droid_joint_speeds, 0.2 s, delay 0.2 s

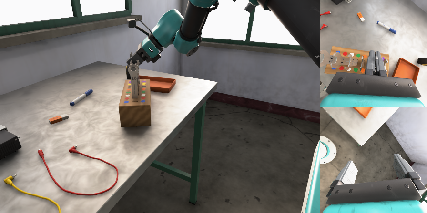R joints 10 6 96 -1 49 97, 554 -456 346, 48 21 -85, 83 -42 36, 94. L joints -28 51 93 -84 63 -57, 747 10 171, 58 50 -64, 65 -76 0, 2. Camera 209 534 393, 55 -69 -47, -79 -61 -2

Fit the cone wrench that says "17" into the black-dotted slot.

[0.00, 0.00, 0.00, 0.00, 0.00, 0.00, 0.00, 0.01, 0.02, 0.02, -0.03, -0.01, 0.05, 0.87]
